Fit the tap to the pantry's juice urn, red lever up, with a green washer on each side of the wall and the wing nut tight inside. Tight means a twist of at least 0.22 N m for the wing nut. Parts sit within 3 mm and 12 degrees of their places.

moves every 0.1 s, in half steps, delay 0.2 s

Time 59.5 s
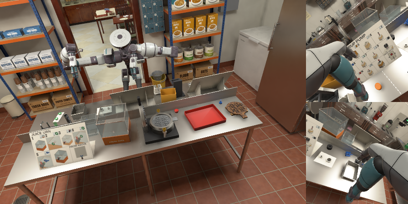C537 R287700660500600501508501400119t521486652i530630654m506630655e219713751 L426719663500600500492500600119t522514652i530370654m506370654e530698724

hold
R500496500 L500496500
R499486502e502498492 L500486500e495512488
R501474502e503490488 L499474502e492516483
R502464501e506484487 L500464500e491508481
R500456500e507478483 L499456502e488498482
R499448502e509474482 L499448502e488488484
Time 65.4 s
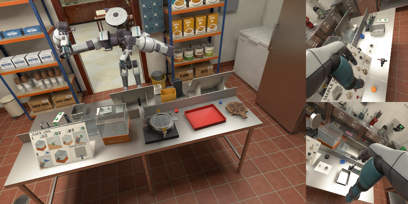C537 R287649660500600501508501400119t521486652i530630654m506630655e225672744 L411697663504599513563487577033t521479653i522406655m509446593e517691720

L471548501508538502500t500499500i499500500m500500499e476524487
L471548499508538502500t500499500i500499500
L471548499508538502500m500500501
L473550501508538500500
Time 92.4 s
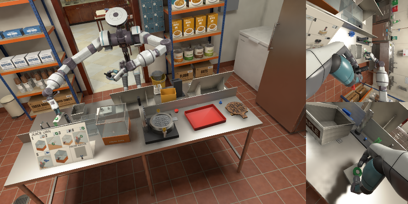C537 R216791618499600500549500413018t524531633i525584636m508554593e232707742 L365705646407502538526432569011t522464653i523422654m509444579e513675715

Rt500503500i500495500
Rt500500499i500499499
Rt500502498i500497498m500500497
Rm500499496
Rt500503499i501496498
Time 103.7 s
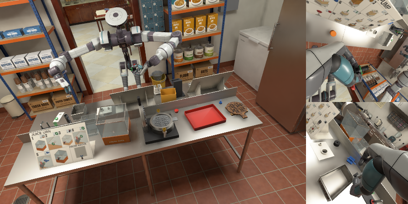C537 R264734618500599489567492426028t524524633i525592635m508554593e223689750 L423709672408491538519404523009t522463653i524423654m509444579e544671753

R419576478492506514500 L500500500
R420576474492506514500
R420576473494508515500
R423576469494508515500e513520481
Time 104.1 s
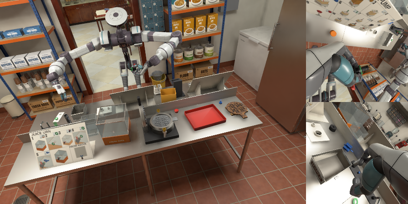C537 R247750613490598485564495423028t524524633i525592635m508554593e224692751 L424709672408491539519404523009t522463653i524423654m509444579e544671752

R424574465492506514500
R425574461492506514500
R428576460494506515500
R427574456493508517500
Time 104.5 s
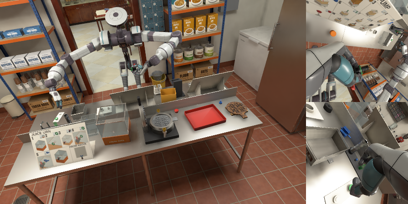C537 R231765607480596482561498421028t524524633i525592635m508554593e226696747 L424709672408491539519404523009t522463653i524423654m509444579e544671752

R431568455493508517500
R456542470
R485516488497502505500
hold
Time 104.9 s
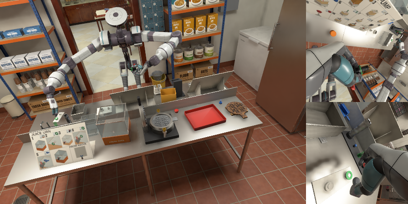C537 R216779599470593480557501418028t524524633i525592635m508554593e233704738 L423709672408491539519404523009t522463653i524423654m509444579e544671752

hold
hold
hold
hold
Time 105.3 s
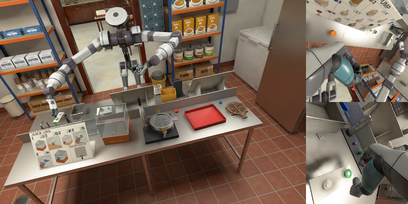C537 R215780598469593479557500418028t524524633i525592635m508554593e235705737 L424709672408491539519404523009t522463653i524423654m509444579e544671752

R501500496 L501502498
hold
R501500498 L500500500
hold
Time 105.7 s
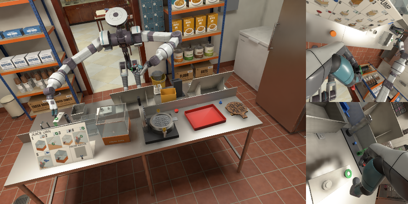C537 R216780597469593479557500418028t524524633i525592635m508554593e235705737 L424709672408491539519404523009t522463653i524423654m509444579e544671752

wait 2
R499518502
R499536502
R501544502e507514496
R500538500e507512496
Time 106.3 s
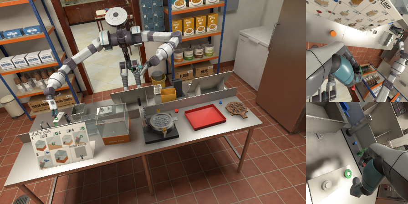C537 R215781598469593479557500418028t524524633i525592635m508554593e235706736 L424709672408491539519404523009t522463653i524423654m509444579e544671752

R498532501498500499500e507512496
R499528502e507514498
R500516500
hold
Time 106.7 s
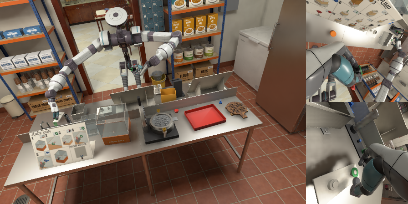C537 R215789598469593479557500418028t524524633i525592635m508554593e237709735 L424709672408491539519404523009t522463653i524423654m509444579e544671752

hold
hold
hold
hold
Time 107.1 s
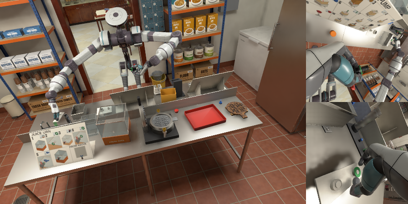C537 R215791598469593478557500418028t524524633i525592635m508554593e238710735 L424709672408491539519404523009t522463653i524423654m509444579e544671752

hold
R501500502
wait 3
Rt500502500i500498500
Rt500505500i500495500
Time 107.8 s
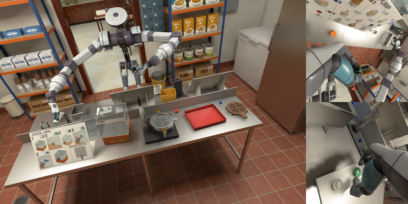C537 R216791598469593478557500418028t524524633i525592635m508554593e237710735 L424709672408491539519404523009t522463653i524423654m509444579e544671752

hold
Rt500504500i500495500
Rt500503500i500495500
Ri500495500
Rt500502500i501495500
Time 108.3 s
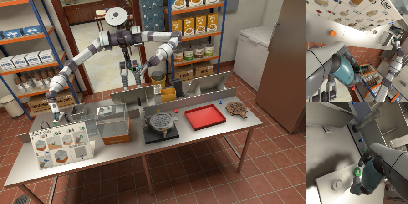C537 R216791598469593478557500418021t524529633i525586635m508554593e237710735 L424709672408491539519404523009t522463653i524423654m509444579e544671752

Rt500503500i501495500
Rt500503500i501495500
Rt501500500i500499500
Rt500501499i500498498m500500499
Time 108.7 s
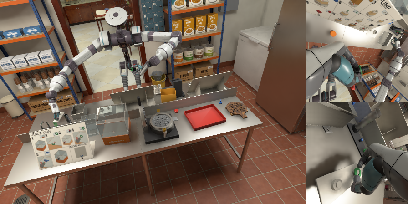C537 R216791598469593478557500418015t524532633i526580636m508554593e237710735 L424709672408491539519404523009t522463653i524423654m509444579e544671752

Rt500502499i500497498m500499496
Rt500503499i501496498
Rm500500496
Rm500500496
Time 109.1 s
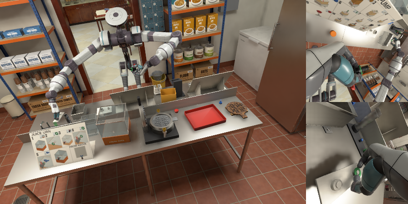C537 R216791598469593478557500418014t524532633i526580635m509554591e237710735 L424709672408491539519404523009t522463653i524423654m509444579e544671752

Rm500500496
hold
Rm500501497
R500498500
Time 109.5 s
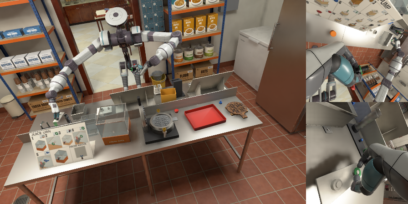C537 R216791598469593478557500418014t524533634i526581635m509554586e237710735 L424709672408491539519404523009t522463653i524423654m509444579e544671752

R498494499
R498486499
R498478499
R502466501
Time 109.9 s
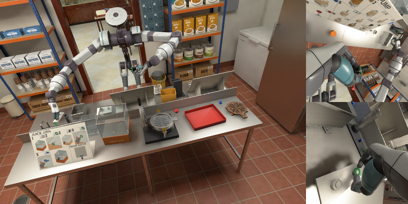C537 R215790598469593478557500418014t525533634i526581635m509555583e237710735 L424709672408491539519404523009t522463653i524423654m509444579e544671752

R503452503
R508436510502500499500
R514424518507500496500
R522414527514500493500
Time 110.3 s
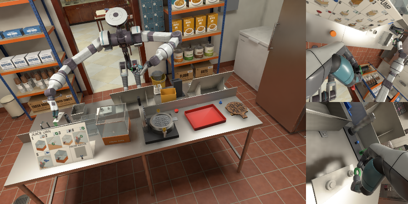C537 R216783598469593478557500418014t525533634i526580635m509555583e235707737 L424709672408491539519404523009t522463653i524423654m509444579e544671752

R531408531517502492500e477448517
R544408537519502491500
R554410539521502491500
R564418540521502491500
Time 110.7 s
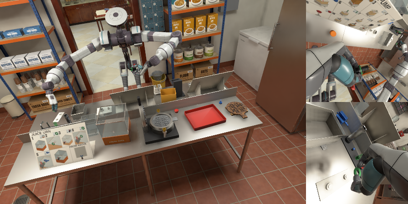C537 R221765604472595487556505417014t525533634i526580635m509555583e230699741 L424709672408491539519404523009t522463653i524423654m509444579e544671752

R573422538521502491500
R581428536522502489500
R586432535522502489500 L500500500501498498500
R588436534522502489500e503478488
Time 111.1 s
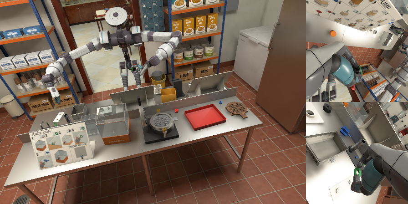C537 R235749613478597500556513418014t525533634i526580635m509555583e227691744 L424709672408491539519404523009t522463653i524423654m509444579e544671752

R592440535521502491500e504480485 L500500500500500500500
R595444534521502491500e508484479
R599450533522502489500e511488474
R599448531522502489500e516492471
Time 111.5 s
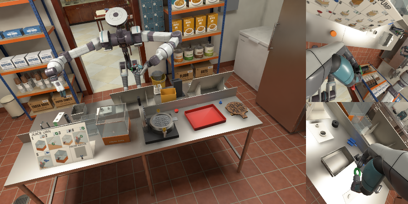C537 R253736621483598513555520419014t525533634i526580635m509555583e227687743 L424709672408492538518404523009t522463653i524423654m509444579e544671752

R599452531522502489500e519496466
R601454531521502491500e519496466
R603458532521502491500e520494464
R604456530521502491500e523494461
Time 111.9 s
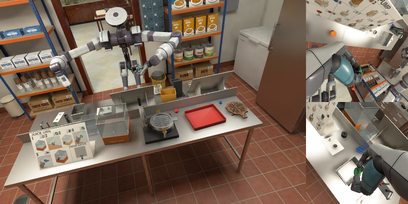C537 R272726628490596527555528422014t525533634i526580635m509555583e229685739 L424709672408491538518404523009t522463653i524423654m509444579e544671752

R604458530522502489500e525494461
R603458532522502489500
R603460532522502489500
R603460532521502491500 L500500500
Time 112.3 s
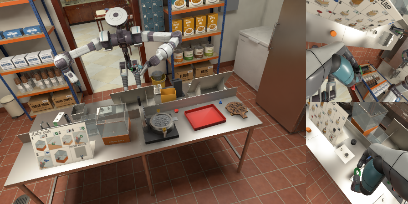C537 R293718635496592540556535425014t525533634i526580635m509555583e233684732 L424709672408491538518404523009t522463653i524423654m509444579e544671752

R603460532521502491500
R603460532521502491500e534494457
R601460533521502491500e534494459
R601458533521502491500e536494460
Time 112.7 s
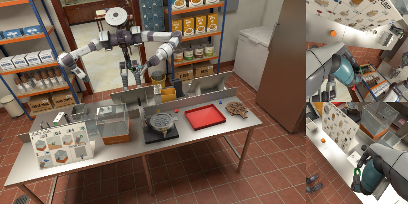C537 R314709642502585552557542430014t525533634i526580635m509555583e239684724 L424709672408491538518404523009t522463653i524423654m509444579e544671752

R600460535521502491500e538498460
R600460535519502491500e537498462
R598460535519504491500e537500462
R598460535519504491500e539500463
